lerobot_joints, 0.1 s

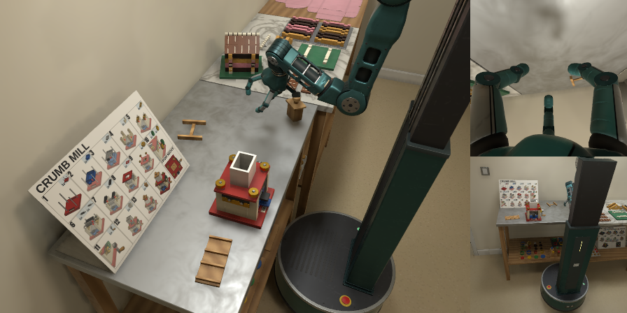R joints 1 -1 121 -32 -114 -61, 425 -53 964, 48 3 -88, 52 79 31, 73, tips 0 -45 152, 39 22 153, -39 22 152. Torso joints 798. Base. Camera 89 965 1700, 28 -67 -69, -92 -39 0
{"j1.pos": 0.9, "j2.pos": -1.3, "j3.pos": 120.8, "j4.pos": -31.9, "j5.pos": -113.6, "j6.pos": -60.8, "grip.pos": 50, "thumb_x.pos": 0.0, "thumb_y.pos": -45.3, "thumb_z.pos": 152.3, "index_x.pos": 38.9, "index_y.pos": 22.5, "index_z.pos": 152.6, "middle_x.pos": -38.7, "middle_y.pos": 22.4, "middle_z.pos": 152.0, "t1.pos": 798.3, "forward.pos": 0.0, "left.pos": 0.0, "turn_left.pos": 0.0}

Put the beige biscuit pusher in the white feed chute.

{"j1.pos": 4.6, "j2.pos": -2.3, "j3.pos": 123.3, "j4.pos": -36.0, "j5.pos": -113.3, "j6.pos": -74.3, "grip.pos": 50, "thumb_x.pos": 0.0, "thumb_y.pos": -45.5, "thumb_z.pos": 152.3, "index_x.pos": 39.3, "index_y.pos": 22.5, "index_z.pos": 152.6, "middle_x.pos": -39.1, "middle_y.pos": 22.4, "middle_z.pos": 152.1, "t1.pos": 798.3, "forward.pos": 0.0, "left.pos": 0.0, "turn_left.pos": 0.0}
